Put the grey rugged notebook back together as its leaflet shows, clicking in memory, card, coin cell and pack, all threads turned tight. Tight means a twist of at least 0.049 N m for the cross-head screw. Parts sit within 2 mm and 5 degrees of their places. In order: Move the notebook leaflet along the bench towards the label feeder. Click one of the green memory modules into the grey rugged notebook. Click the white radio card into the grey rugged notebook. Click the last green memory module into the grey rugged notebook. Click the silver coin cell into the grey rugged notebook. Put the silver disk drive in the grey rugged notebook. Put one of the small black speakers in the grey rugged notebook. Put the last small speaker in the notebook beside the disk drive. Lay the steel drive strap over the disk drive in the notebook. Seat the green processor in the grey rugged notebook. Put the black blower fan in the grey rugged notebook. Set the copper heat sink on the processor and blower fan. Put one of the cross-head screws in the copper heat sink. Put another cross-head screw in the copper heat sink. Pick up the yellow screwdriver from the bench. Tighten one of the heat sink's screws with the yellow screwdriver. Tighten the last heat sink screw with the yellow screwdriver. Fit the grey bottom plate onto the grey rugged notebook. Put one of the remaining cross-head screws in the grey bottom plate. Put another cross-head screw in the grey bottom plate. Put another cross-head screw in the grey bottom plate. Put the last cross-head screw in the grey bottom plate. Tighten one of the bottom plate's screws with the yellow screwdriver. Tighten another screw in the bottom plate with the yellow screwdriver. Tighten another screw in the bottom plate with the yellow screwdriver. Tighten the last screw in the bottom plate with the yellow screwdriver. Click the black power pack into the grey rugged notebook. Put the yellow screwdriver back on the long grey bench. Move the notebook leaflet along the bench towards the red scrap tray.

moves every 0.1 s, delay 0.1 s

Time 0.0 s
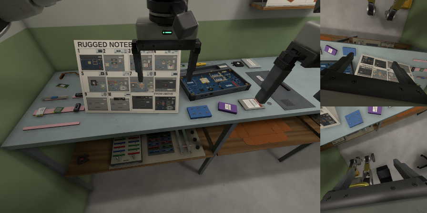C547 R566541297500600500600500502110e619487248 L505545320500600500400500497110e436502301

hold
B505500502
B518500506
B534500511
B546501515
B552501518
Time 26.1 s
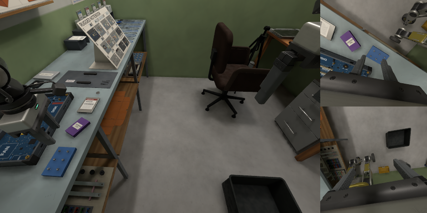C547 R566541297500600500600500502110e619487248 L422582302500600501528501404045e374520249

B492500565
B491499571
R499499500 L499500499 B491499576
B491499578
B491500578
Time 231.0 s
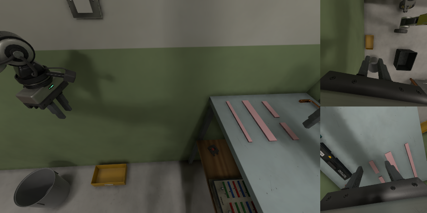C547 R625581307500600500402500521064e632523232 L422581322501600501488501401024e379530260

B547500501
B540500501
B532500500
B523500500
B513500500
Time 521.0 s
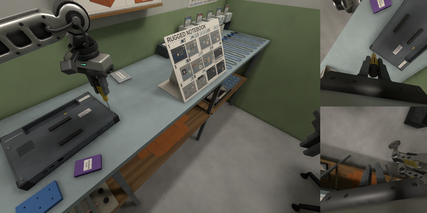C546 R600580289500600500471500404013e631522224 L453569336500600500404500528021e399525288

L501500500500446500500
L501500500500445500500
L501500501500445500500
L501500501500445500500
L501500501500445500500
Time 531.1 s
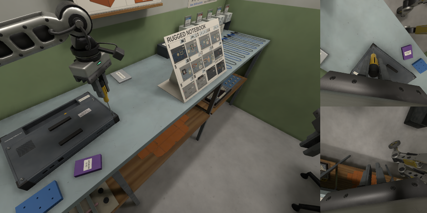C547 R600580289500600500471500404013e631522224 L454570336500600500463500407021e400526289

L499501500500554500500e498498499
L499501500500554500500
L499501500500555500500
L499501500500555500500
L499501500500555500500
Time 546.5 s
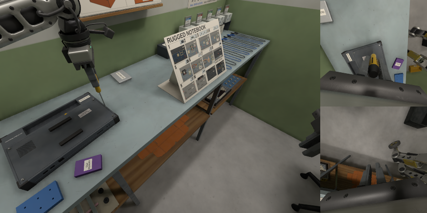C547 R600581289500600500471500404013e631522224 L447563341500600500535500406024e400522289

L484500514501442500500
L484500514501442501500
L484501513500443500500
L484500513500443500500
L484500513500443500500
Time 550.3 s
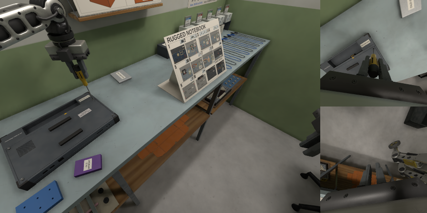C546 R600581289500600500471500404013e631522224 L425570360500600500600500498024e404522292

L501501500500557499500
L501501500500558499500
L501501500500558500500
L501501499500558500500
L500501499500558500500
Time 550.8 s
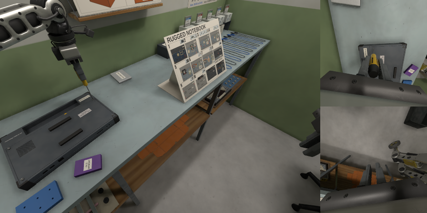C546 R600581289500600500471500404013e631522224 L426570360500600500547500412024e404522292

L500501499500558500500
L500501499500557500500
L500501499500557500500
L499501500500558500500
L499501500500558500500
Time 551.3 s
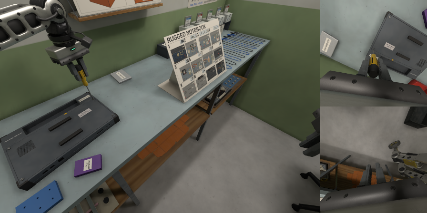C546 R600581289500600500471500404013e631522224 L426570359500600500454500411024e403523291

L499501500500557500500
L499501500500557500500
L499501500500554500500
L499498500500534500500
L500495500500509500500
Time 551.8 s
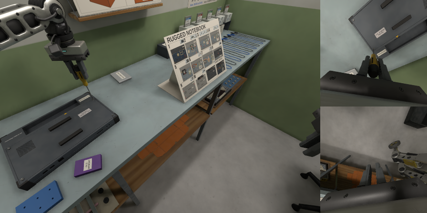C547 R600581289500600500471500404013e631522224 L425570359500600500400500502024e403523291

L501495500500480500500
L501498500500457500500
L501500501500447500500
L501500501500446500500
L501500501500446500500
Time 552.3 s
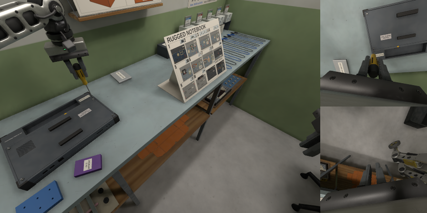C547 R600581289500600500471500404013e631522224 L425569359500600500410500456024e403522291

L500500501500445500500
L500500501500445500500e500496499
L500499501500445500500
L500499501500445500500
L500500501500446500500
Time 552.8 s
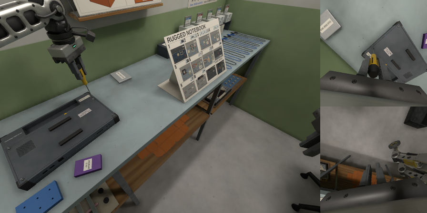C547 R600581289500600500471500404013e631522224 L426569360500600500501500400024e404521292

L499500501500446500500
L499500501500445500500
L499500500500445501500
L500500500500445501500
L500499500500445500500
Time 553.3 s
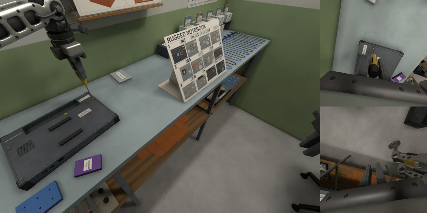C547 R600581289500600500471500404013e631522224 L425569360500600500585500448024e404522292

L499499500500446500500
L498500500500446500500
L499500500500445500500
L499500499500445500500
L499500499500445500500
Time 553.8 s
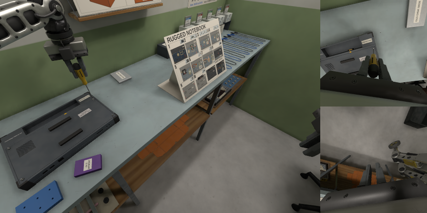C547 R600581289500600500471500404013e631522224 L425569360500600500589500545024e404522292

L499500499500445500500
L500500499500445500500
L500500499500446500500
L500500498500449500500
L500500499500468500500
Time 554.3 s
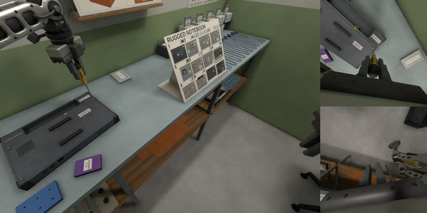C547 R600581289500600500471500404013e631522224 L425569360500600500509500600024e403523291

L500500500499488500500
L500503500
L500505500500500500500
L500504500
hold
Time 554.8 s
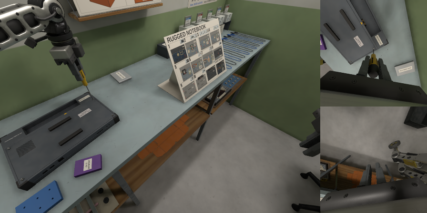C547 R600581289500600500471500404013e631522224 L425570359500600500490500599024e403523291

hold
L500501501500523500500
L500501501500545500500
L500501501500554500500
L500501501500555500500
L500501501500555500500
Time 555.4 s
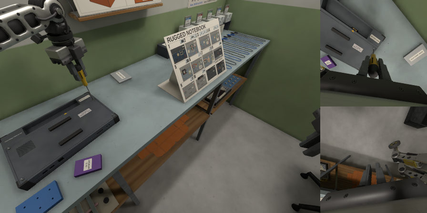C547 R600581289500600500471500404013e631522224 L425570360500600500541500591024e403523291

L501501501500554500500
L501501501500554500500
L501501501500555500500
L501501501500555499500
L501501501500555499500
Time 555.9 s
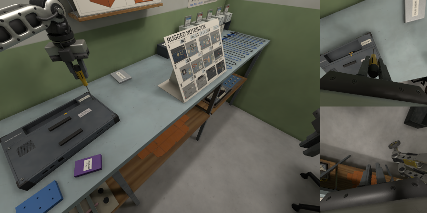C547 R600581289500600500471500404013e631522224 L425570360499600500599501513024e404523292

L501501500500555500500
L501501500500555500500
L501501500500555500500
L501501499500555500500e499497499
L501501499500555500500
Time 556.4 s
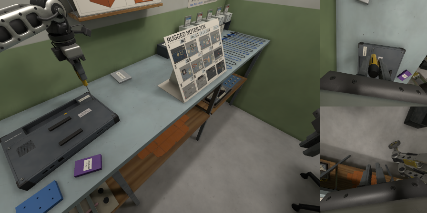C547 R600581289500600500471500404013e631522224 L425570360500600500563500422024e404523292

L500501499500554499500
L500501499500554499500
L500501499500555500500
L500501499500555500500
L500501500500555500500
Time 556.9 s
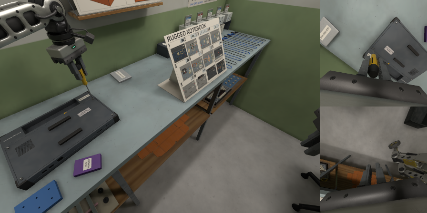C546 R600579289500600500471500404013e631522224 L426569360500600500467500406024e403522291

L499501500500555500500
L499501500500555500500
L499501500500554500500
L499501500500551500500
L499498500500532500500
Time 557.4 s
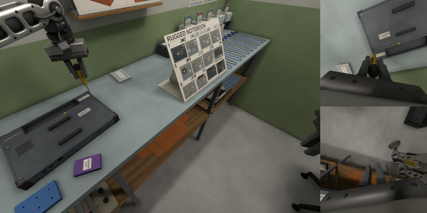C546 R600580289500600500471500404013e631522224 L425569359500600500405500469024e403522291

L500496500500508500500
L500495500500479500500
L501497500500457500500
L501499501500447500500
L501500501500446500500
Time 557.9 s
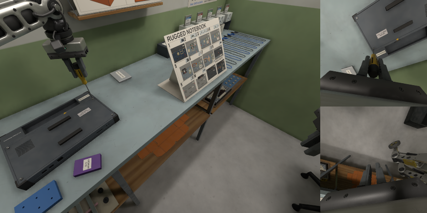C547 R600579289500600500471500404013e631522224 L425568359500600500401500484024e403521291

L501500501500446500500e501496501
L501500501500445500500
L500499501501445500500
L500500501500446500500
L500500501500446500500
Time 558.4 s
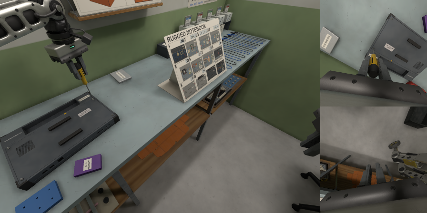C547 R600580289500600500471500404013e631522224 L426569360500600500461500408024e403521291

L500500501500445500500
L500500501500445500500
L499500501500445500500
L499500500500445500500
L499500500500445500500
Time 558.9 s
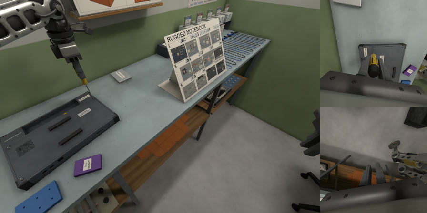C547 R600580289500600500471500404013e631522224 L426569360500600500566500425024e404521292

L499500500500446500500
L499500500500446500500
L499499500500445500500
L499499500500445500500
L499500499500445500500
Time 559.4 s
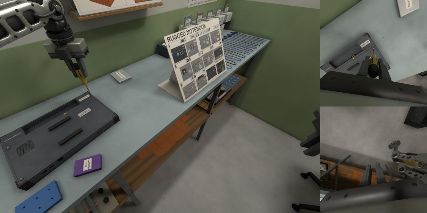C547 R600580289500600500471500404013e631522224 L425569360500600500600500506024e404522292

L499500499500445500500
L499500499499445500500
L500500499499446500500
L500500499500446500500
L500500498500449500500
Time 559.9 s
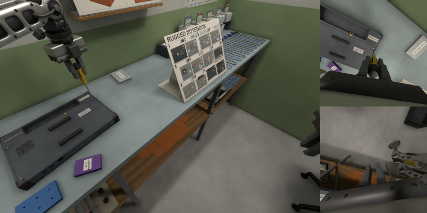C547 R600580289500600500471500404013e631522224 L425569360500600500538500593024e404522291

L500500499500468500500
L500501500500488500500
L500503500
L500505500
L500504500
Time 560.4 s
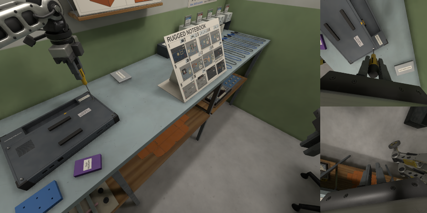C547 R600580289500600500471500404013e631522224 L425569360500600500490500599024e403523291

hold
hold
L500501501500522500500
L500501501500545500500e501496501
L500501501500555500500
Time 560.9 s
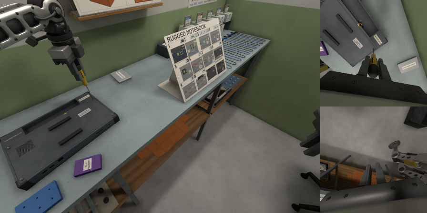C546 R600580289500600500471500404013e631522224 L425570360500600500511500599024e403523291

L500501501500555500500
L501501501500554500500
L501501501500555500500
L501501501500555500500
L501501501500555500500
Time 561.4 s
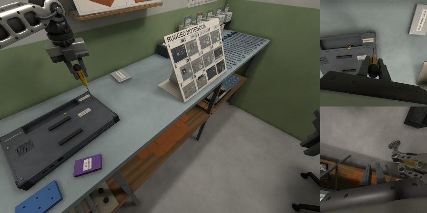C547 R600580289500600500471500404013e631522224 L425570360500600500591500542024e404522292

L501501501500555500500
L501501500500555500500
L501501500500554500500
L501501500500554499500
L500501500500555499500
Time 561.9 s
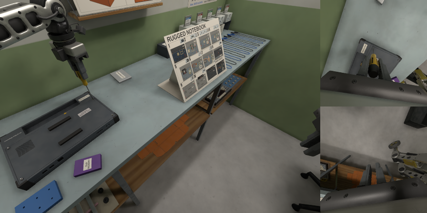C546 R600580289500600500471500404013e631522224 L425570360500600500584500445024e404522292

L501501500500555500500
L501501499500555500500
L501501499500555500500
L500501499500555499500
L500501499500554499500
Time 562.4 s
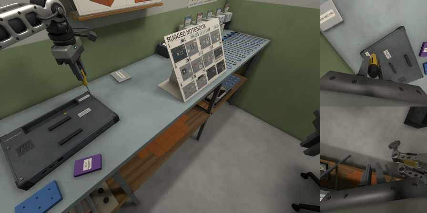C547 R600580289500600500471500404013e631522224 L426570360499600500507500400024e404522292

L500501499500554500500
L500501499500555500500
L499501500500555500500
L499501500500555500500
L499501500500555500500
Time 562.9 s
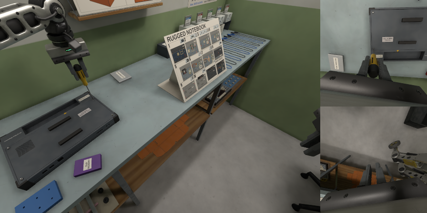C546 R600580289500600500471500404013e631522224 L426570359500600500419500441024e403522291

L499501500500551500500
L499498500500532500500
L500496500500508500500
L501495500500479500500e501493501
L501497501500457500500e501495500
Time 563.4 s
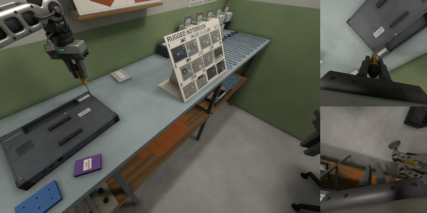C547 R600580289500600500471500404013e631522224 L425569359500600500400500501024e403522291

L501499501500447500500
L501500501500446500500
L501500501500446500500
L500500501500445500500
L500500501500445500500
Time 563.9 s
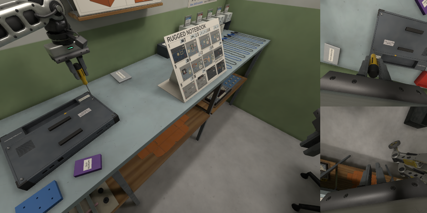C547 R600580289500600500471500404013e631522224 L426569359500600500443500418024e403521291

L500500501500445500500
L500500501500445500500
L500499501500446500500
L499499501500446500500
L499500501500445500500
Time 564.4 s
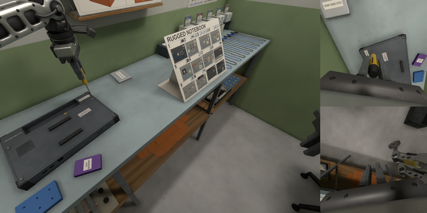C547 R600580289500600500471500404013e631522224 L426569360500600500540500408024e404522292

L499500500500445501500
L499500500500445501500
L499500500500446500500
L499500500500446500500
L499500500500445500500
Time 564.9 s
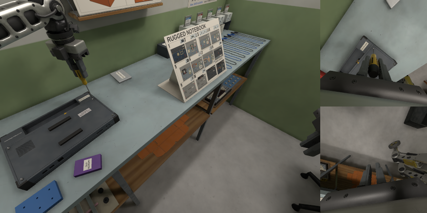C547 R600580289500600500471500404013e631522224 L425569360500600500597500476024e404522292

L499500500500445500500
L499500499500445500500e498497498
L499500499500445500500
L500500499500445500500
L500500499500445500500
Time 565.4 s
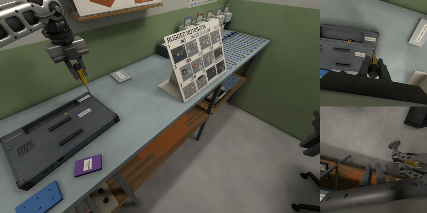C547 R600580289500600500471500404013e631522224 L425569360500600500564500577024e404522291

L499500499500446500500
L499499499500449500500
L500500499500468500500
L501500499500488500500
L500503500
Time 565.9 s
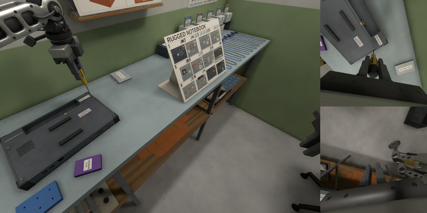C547 R600580289500600500471500404013e631522224 L424569359500600500492500600024e403522291

L500505500
L500505500
hold
hold
L500501501500523500500
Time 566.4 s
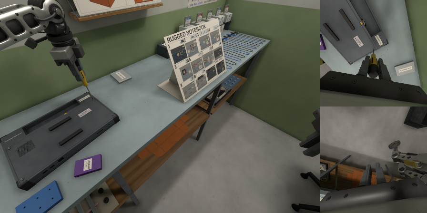C546 R600580289500600500471500404013e631522224 L425570359500600500490500599024e403523291

L500501501500545500500
L500501502500554500500
L500501501500555500500
L501501501500555500500
L501501501500555500500
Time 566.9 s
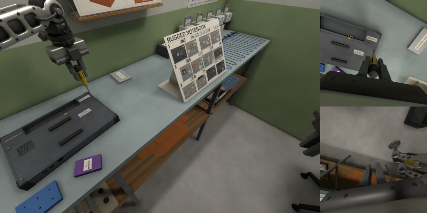C547 R600580289500600500471500404013e631522224 L425570360500600500567500575024e403523291

L501501501500555500500
L501501501500555500500
L501501500500554500500
L501501500500554500500
L501501500500555500500
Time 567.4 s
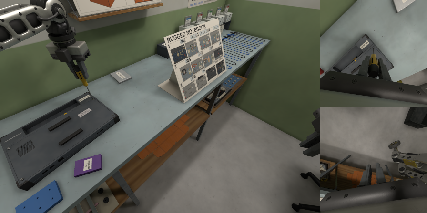C547 R600580289500600500471500404013e631522224 L425570360500600500600500493024e404523292

L501501500500555500500
L501501500500555500500
L500501500500555499500
L500501499500555499500
L501501499500554500500
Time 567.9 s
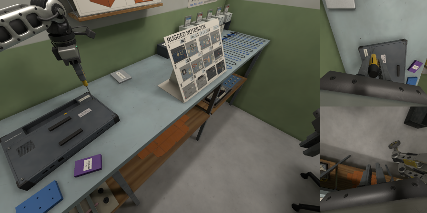C546 R600580289500600500471500404013e631522224 L426570360500600500537500407024e404523292

L501501499500554500500
L500501499500555500500
L499501499500555499500
L499501499500555499500
L500501500500555500500
